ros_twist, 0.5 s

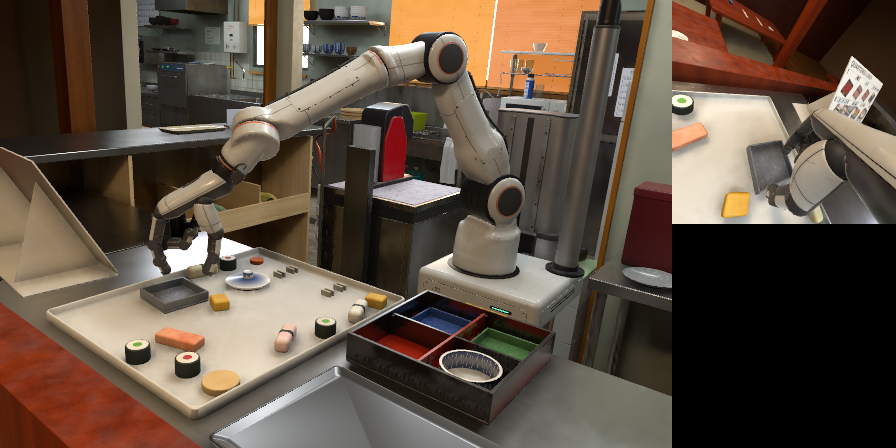R 675 -339 1005, -1 1 -100, 65 -76 -2, 37, tips 22 26 176, 22 107 178, 9 61 105, -14 57 93, -31 56 85. Base. Camera 1295 524 1407, -75 -60 -28, -64 77 5

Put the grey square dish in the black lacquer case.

twist: {linear: {x: 0.019, y: -0.039, z: -0.006}, angular: {x: -0.01, y: 0.01, z: -0.01}}
gripper: {position: 0.037}
thumb: {thumb_x: 0.000, thumb_y: 0.000, thumb_z: 0.000}
index: {index_x: 0.000, index_y: 0.000, index_z: 0.000}
middle: {middle_x: 0.000, middle_y: 0.000, middle_z: 0.000}
ring: {ring_x: 0.000, ring_y: 0.000, ring_z: 0.000}
little: {little_x: 0.000, little_y: 0.000, little_z: 0.000}
cmd_vel: {linear: {x: 0.000, y: 0.000}, angular: {z: 0.000}}
